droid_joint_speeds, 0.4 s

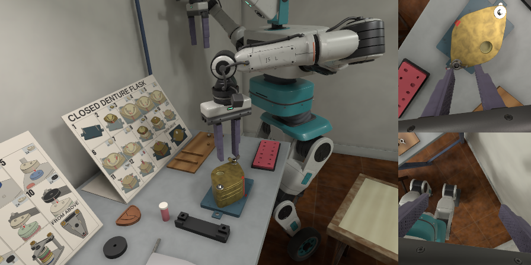R joints 158 48 -114 106 -40 107 -124, 310 -231 335, 0 0 -100, 0 -100 0, 128. L joints 121 51 -121 92 109 -83 123, 492 315 101, 0 0 -100, 100 -4 0, 37. Torso joints 318. Base. Camera 785 852 497, -32 -83 -46, -91 41 -9

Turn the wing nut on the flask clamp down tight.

[0.00, 0.01, 0.00, 0.01, 0.00, 0.00, 0.00, 0.00, 0.04, 0.09, -0.09, -0.14, 0.00, -0.01, 0.19, 0.71, 0.002, 0.000, 0.000, 0.000]
